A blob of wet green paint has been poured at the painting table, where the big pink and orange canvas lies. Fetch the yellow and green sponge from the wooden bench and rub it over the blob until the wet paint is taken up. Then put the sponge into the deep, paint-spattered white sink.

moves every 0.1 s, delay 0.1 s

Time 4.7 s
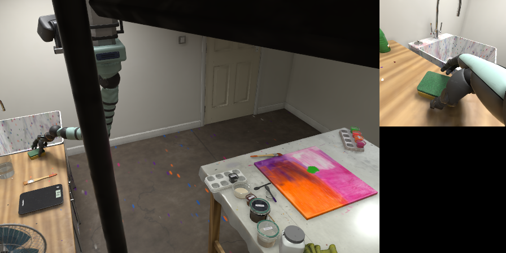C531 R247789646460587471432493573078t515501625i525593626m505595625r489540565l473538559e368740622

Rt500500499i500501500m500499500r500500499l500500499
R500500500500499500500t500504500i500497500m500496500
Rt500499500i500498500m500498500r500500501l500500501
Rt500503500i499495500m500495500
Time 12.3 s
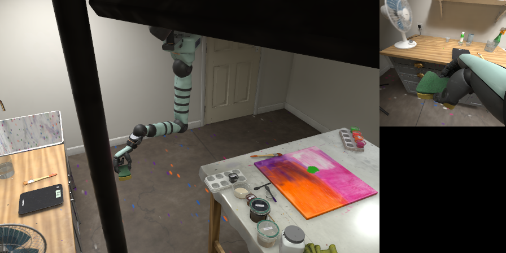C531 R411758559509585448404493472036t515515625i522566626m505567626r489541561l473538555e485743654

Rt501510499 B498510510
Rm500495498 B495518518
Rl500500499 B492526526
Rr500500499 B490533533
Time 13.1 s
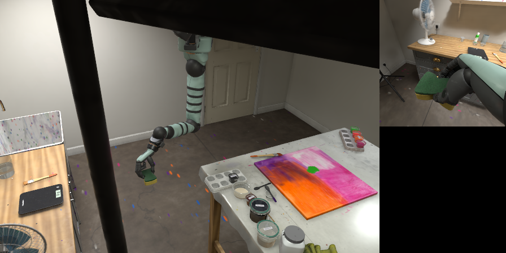C531 R448758550517585450410493458036t515516625i522566626m505567626r489541561l473538556e507743655

B483557559
Rt500509499 B481560562
B480563565
Ri500496499m500496499l500500501 B479564567
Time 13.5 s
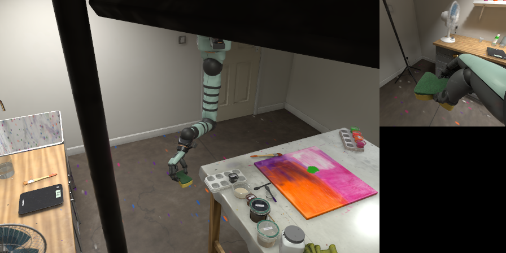C531 R495758546525585454419493442035t515516625i522566626m505567626r489541561l473538555e534743661

Rt501508499r500500501 B478566569
B478566569
Rl500500501 B479566568
Rr500500501 B480565567
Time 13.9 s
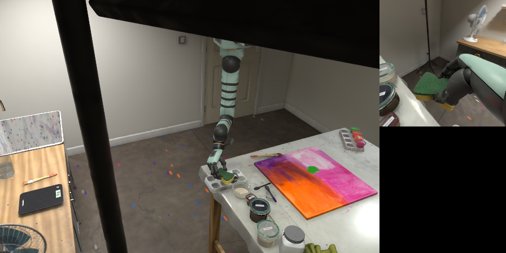C531 R550758554534585461433493426036t515515625i522566626m505567626r489541562l473538556e563743673

Rt501512499i500494498m500494498 B480563565
Rt501513499r500500498l500500498 B480560563
Rt501514498i499494498 B482558560
Rm500494498r500500497l500500498 B484554555
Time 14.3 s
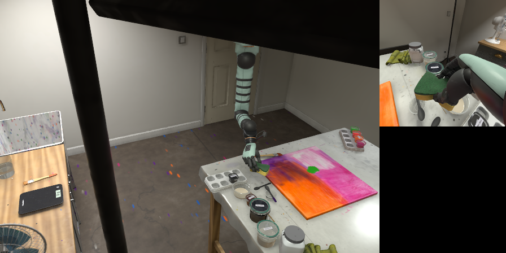C531 R599758571542585468449493414035t515516625i522565626m505567626r489541562l473538556e588743691

Rt501511499r500501498l500501498 B485549550
Rt501509499l500501499 B486544546
Ri500496499m500495498 B489538540
Rt501509499r500499501l500500501 B491532533
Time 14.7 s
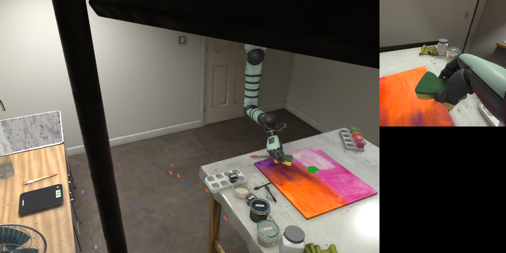C531 R636758592546585475463493407033t515517625i522565626m505566626r488542559l473539553e605743708

Rt500508499r500499502 B493526527
Rm500496499l500499502 B494520520
B497513513
Rt501511499i500495499m500495498 B499506506
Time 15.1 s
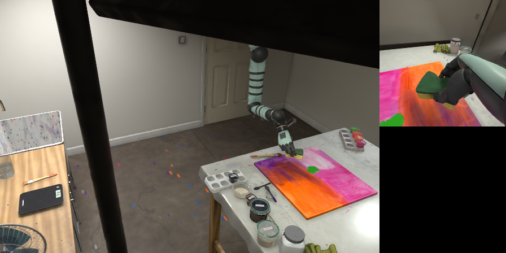C531 R654758605548585479472493404034t515516625i522565626m505566626r489541561l473539555e613743719

Rl500500499
Rr500500499
hold
Rt501510499
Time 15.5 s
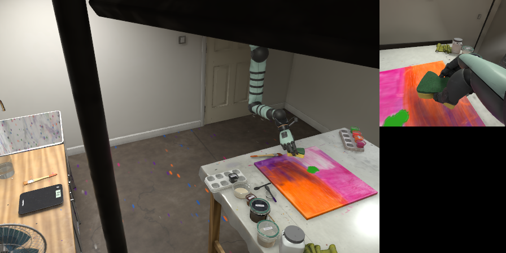C531 R656758607549585480473493404034t514517625i522565626m505566626r489541561l473538555e614743720

hold
Rt501509499
Ri500496499m500496499r500500501
Rl500500501
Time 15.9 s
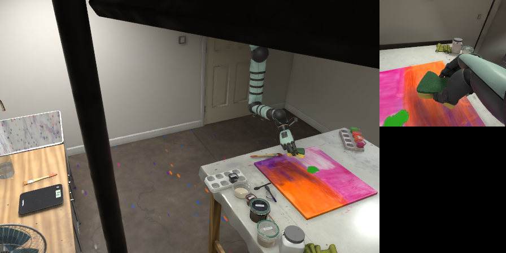C531 R656758607549585480473493404034t515516625i522565626m505566626r488541560l473538554e614743720

hold
hold
R507504501
R516509503
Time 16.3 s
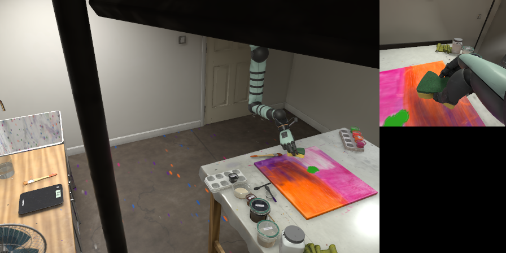C531 R656758607549585480473493404035t515516625i522565626m505567626r489541561l473538555e614743720

R525513505500501500500r500500501
R531517506500503501500
R536520507500504501500
R538522508500504501500
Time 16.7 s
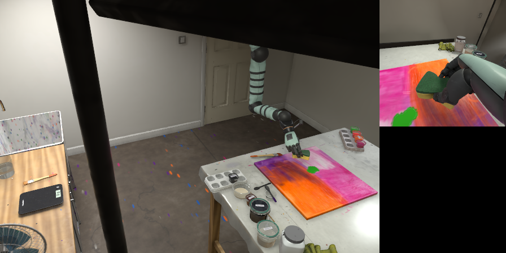C531 R666764609548585479471493405035t515516625i522565626m505567626r489541561l473538555e616743720

R538524508500504502500
R538526508501504502500
R533530507501504501500
R526535505500504501500
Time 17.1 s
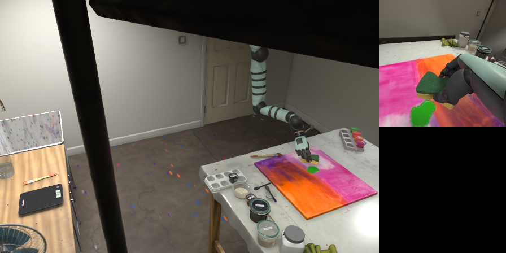C531 R683775612545586477465493406035t515516625i522565626m505567626r489541562l473538555e623742716

R517534504500503501500
R509529502
R503522501
R501515500
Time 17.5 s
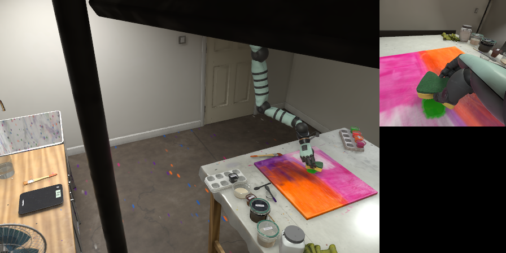C531 R691789614543587475462493408035t515516625i522565626m505567626r489541562l473538555e628741714

R500508500
hold
hold
hold
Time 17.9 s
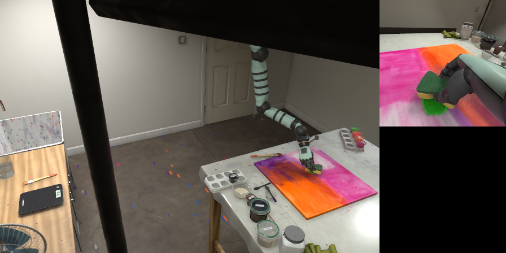C531 R691794614543587475462493408035t515516625i522565626m505567626r489541562l473538555e628741713

R500501500
R500503500
R500504499
R500505499
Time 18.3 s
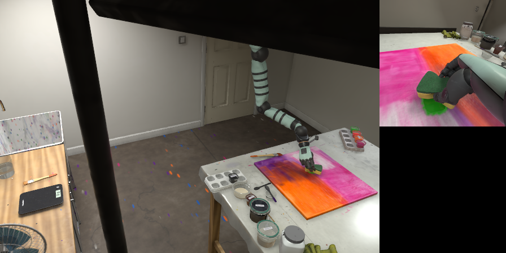C531 R691794614543587475462493408035t515516625i522565626m505567626r489541562l473538555e628741713

R500506500
R500506501
R500506500
R500506501
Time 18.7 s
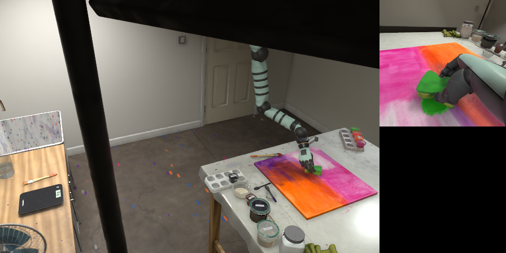C531 R691796614543587475462493408035t515516625i522566626m505567626r489541562l473538555e628741713

R500507501i500495499
R500509501t500511499i500494499m500495499r500500499
R500499501t500512498m500494498r500500498l500500499
Rr500501498l500501498
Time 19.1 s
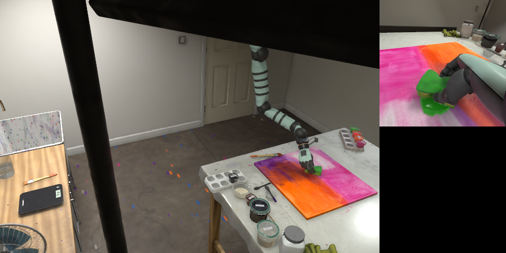C531 R692798613543587475462493408035t515516625i522566626m505566625r489541561l473538555e628741713

Rt501513498r500501498
Rr500501498
Rl500500499
hold
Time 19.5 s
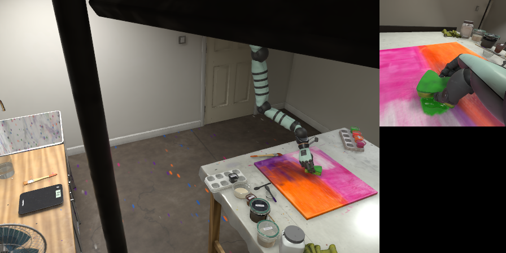C531 R692797614543587475462493408033t515518624i522566626m505566626r488542559l472539553e628741713

R500501500t501510499
R503501498m500495499
R506500495t501509499r500499501l500500501
R505500494m500496499
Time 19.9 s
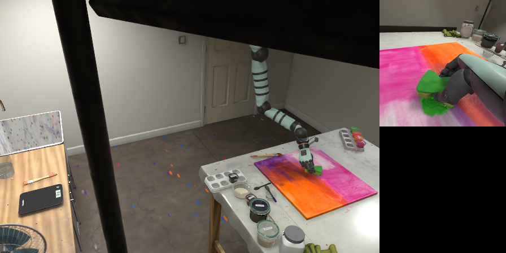C531 R692797613543587475462493408033t515517625i522565626m505566626r488542558l473539553e629741712

R501501495t500508499i500496499r500499502l500500502
R492501500m500497499l500499502
R485500505t500508499r500500502
R485501508t500509499m500496499
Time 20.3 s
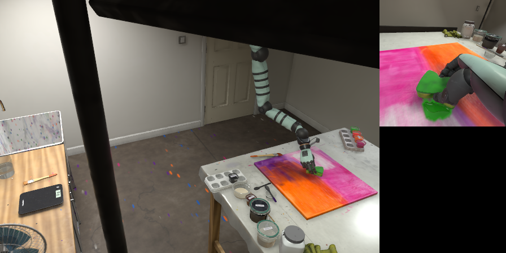C531 R691797612543587475462493408035t515516625i522566626m505566626r488541560l473539555e627741713

R491501508t501511499i500494498m500495498
R501501504t501513499m500494498r500500499l500501499
R509501501r500500498l500501498
R515500496i499493498m500494498r500501497
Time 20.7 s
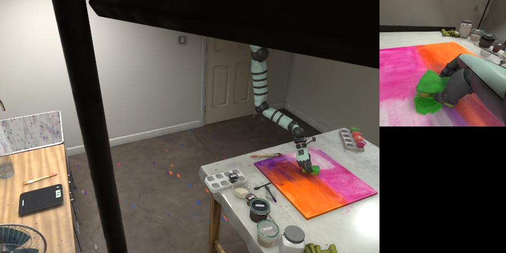C531 R688797614543587475462493408034t515517625i522565626m505566626r488541561l473538555e626742715

R516501493i499494499l500500498
R512500492t500510498
R503500495t500509499i500495499m500496499
R493501499t500508499i500496499r500499501l500500501
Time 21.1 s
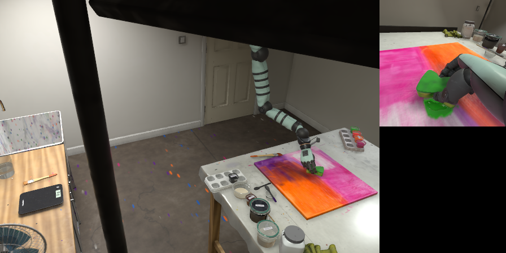C531 R694797612543587475462493408032t515518625i522565626m505565626r488542558l473539553e630740711

R488501502t501508499m500497499r500499502l500500502
R491501502t501508499r500499503l500499503
Rt500508499i500496499m500497499
R499501500t500510499m500496499
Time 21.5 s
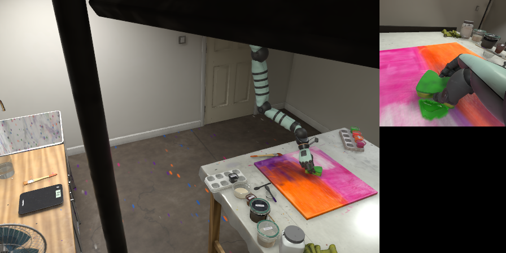C531 R691797612543587475462493408035t515516625i522565626m505566626r488541560l473539554e628741712

Rt500512499i500494499m500495499
Rt500514498m500494498r500500498l500501499
R500499502l500501498
R500495506t500511498m500495498r500501498
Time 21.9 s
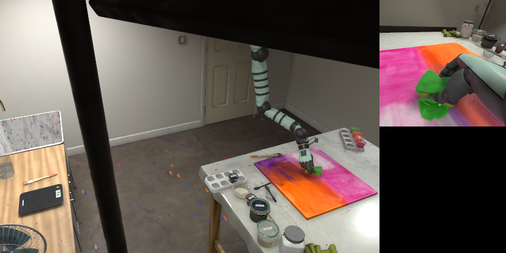C531 R691797612543587475462493408034t515516625i522565626m505566626r488541561l473538555e628741712

R504494513t501509499i500495499m500496499
R510495520t501507500i500496499m500497499r500500501l500500501
R513498521r500499502
R510503518t501508500r500499503l500499502
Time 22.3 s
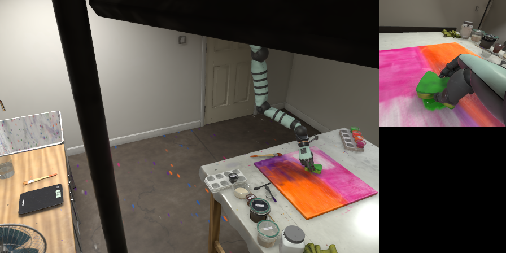C531 R693795619543587475462493408035t514515625i522565626m505567626r488542560l473539554e627742716

R506506511t501508499i500496499l500499502
R502506505r500500502l500499502
R504503500i500496499m500496499l500500502
R510502498t501509499r500499501
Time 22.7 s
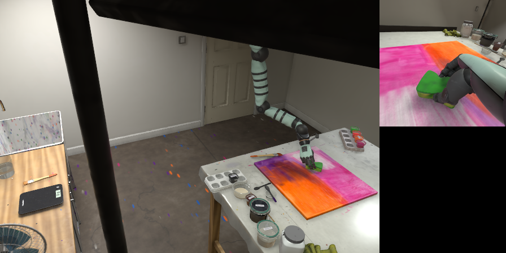C531 R696796623543587475461493408037t515515625i522566626m505567626r489541562l473538556e627742716

R512501498t501513498i499493498m500494498
R508501501t501517498i499492498m500492497r500500497l500500498
R500501505i499492498
R493501507l500500498
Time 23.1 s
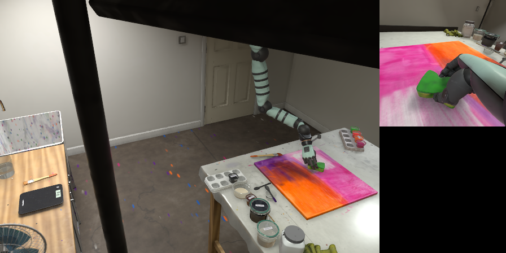C531 R699797622543587475462493408034t515517625i522565626m505566626r489540563l473538557e630741715

R487501508t501511498i499494498m500494498r500501497l500500498
R484501506t501508499i500495499m500495499l500500498
R487501503t500507499i500496499m500496499l500501498
R493501498t500507499m500497499r500500501l500501500
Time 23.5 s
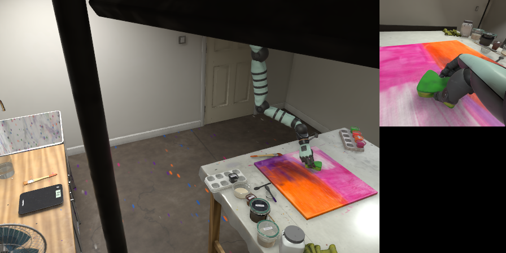C531 R695797625543587475462493408031t515519625i522565626m505566626r488542559l473538554e626742718

R500501495t500507499i500496499r500499502l500500501
R507501493t500507499r500499503l500499502
R502500495r500499503l500499502
R488500500t501511499i500495499m500496499r500500502
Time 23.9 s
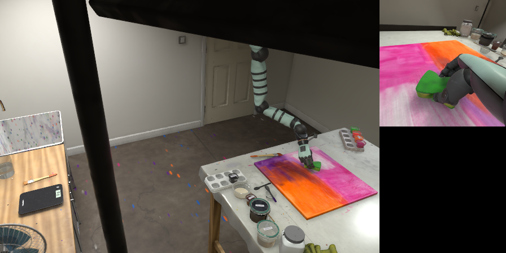C531 R694797624543587476462493408035t515516625i522565626m505566626r489541560l473538555e626742717

R478501499t501514498i499493498m500494498r500501499l500501500
R480501490t501516498m500493498r500500497l500501498
R489500482m500494498r500500497
R499500478t500514498r500501497l500501498
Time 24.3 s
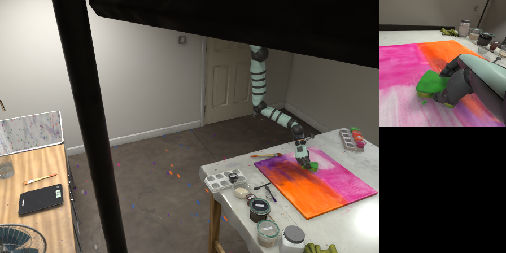C531 R688797622543587476462493408033t515517624i522564626m505565626r488541560l473539555e622743719

R510500480t500512499l500501498
R519500485t500510499i500496499m500497499
R522500494t501509499
R523500503t501508499i500497499m500498499r500500502l500499501
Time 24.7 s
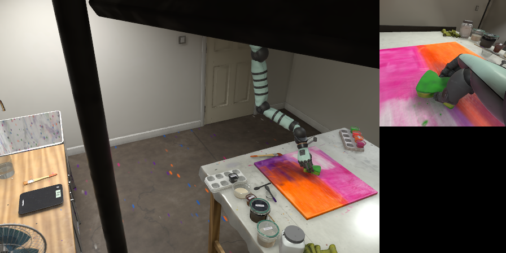C531 R691797614543587476462493408032t515517625i522564625m505564625r488542558l472540552e628741713

R518501512t501507499r500499503l500499502
R511501519m500497499r500499503l500499503
R500502522t500510499i500495499m500495499r500499502
R490501521t501514498i499493499m500493498r500500499
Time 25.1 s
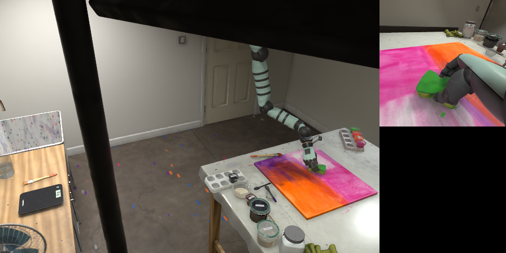C531 R699797618543587475462493408035t515516625i522566626m505567626r488541560l473539554e631741713

R482501515t501516497i499491498m500492497r500501498l500501498
R477501507t501515498i499492498r500501497
R476501497t500512498i499494498m500494498r500501497
R480501488t500510499m500496499l500500498
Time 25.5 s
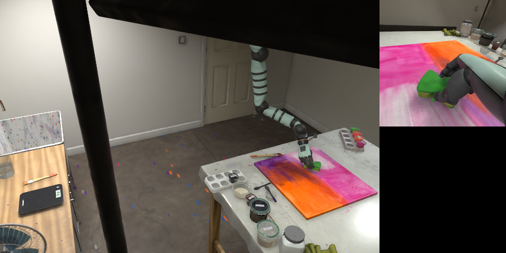C531 R692797624543587475462493408031t515519624i522564626m505565625r488542559l472539554e624742718

R489500481t500508499i500496499r500500499l500500499
R499500478m500497499r500499501l500500501
R509500480t500508499r500499502
R518500485i500496499r500499503l500499502
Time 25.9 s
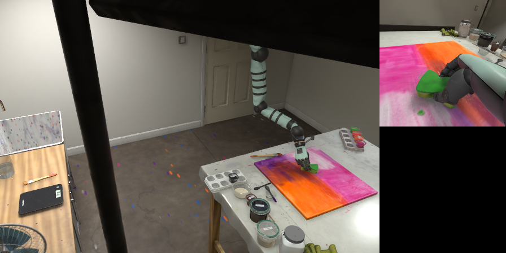C531 R687797617543587476462493408033t515517625i522564625m505565625r488542557l472539553e624742717

R523501493
R523501503t501511499m500496499
R517495508t501512499i500494499r500500499l500500499
R508486505r500501498
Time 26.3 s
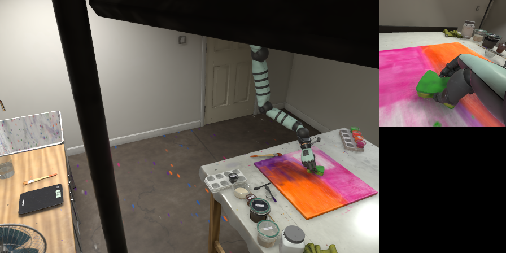C531 R697797614543587475462493408034t515517625i522565626m505566626r488541560l473539554e632740711

R499474499l500501499
R493465497500498500500t501510499i500495499
R485462495500496499500t501508499i500496499r500500501
R477463492500496499500m500496499r500499502l500499501
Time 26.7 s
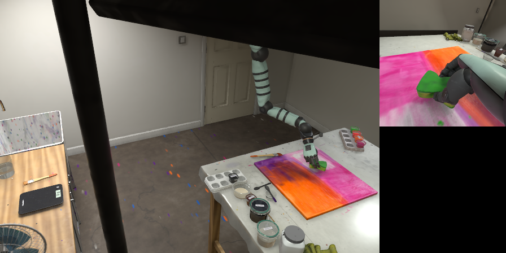C531 R697786615543587476463493407033t515517625i522565626m505566626r488542558l472539553e631741712

R470467489500496499500t500507499i500496499r500499503l500499502
R466473487500495499500r500499503l500499503
R461476486499495499500t500507499i500497499m500496498
R461477486499496499500r500500502l500500502
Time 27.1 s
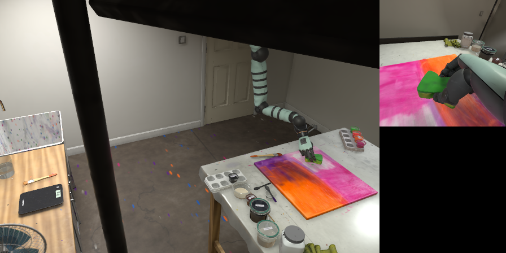C531 R684772610546586479469494405036t514515625i522565626m505567627r489541561l473538555e624742714

R463479488500496499500t501509499i500496499
R468481489500497499500t501514499i499493499m500494498
R473485491500498499500t502518498i499491498m500492498r500500498l500500498
R480489493t502521497i499490497m500490497r500500497
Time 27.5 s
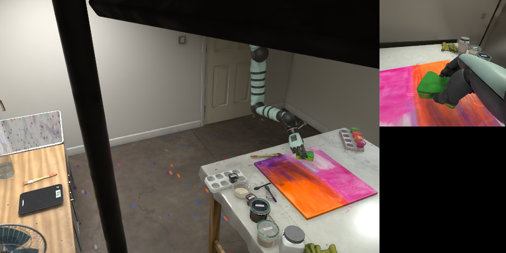C531 R668762605548586481475493404036t514515625i522566626m505567626r489541563l473538557e618743715

R487493496t501516497i499492497m500492497l500500498
R495497498t501511498i500494498m500494498r500500497l500500498
Rt501508498i500496499m500496498l500501498
Rt501507499i500497500m500496499r500501498
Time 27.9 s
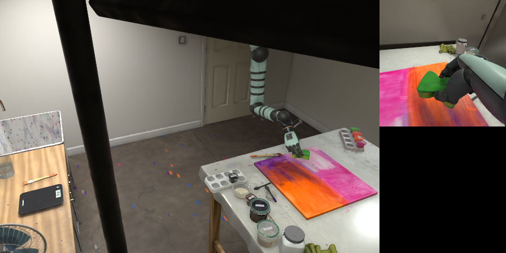C531 R662759603549585482475493403029t514520625i522563625m505565626r488541560l473538555e616743714

Rt501507500m500497499r500501501
Rr500500502l500499502
Rt501508499i500496499r500499503
Rt501508499r500499503l500499503
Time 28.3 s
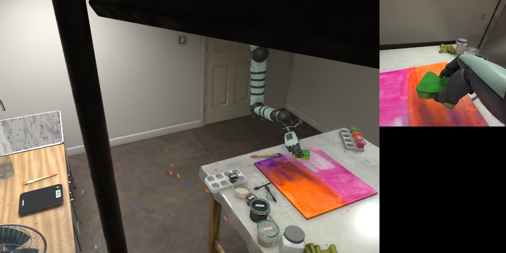C531 R662759602549585482475493403035t514516625i522565626m505566626r488542560l473539554e616743714

Rm500496499
Rr500500502l500500502
hold
Ri500496499r500500502l500500501
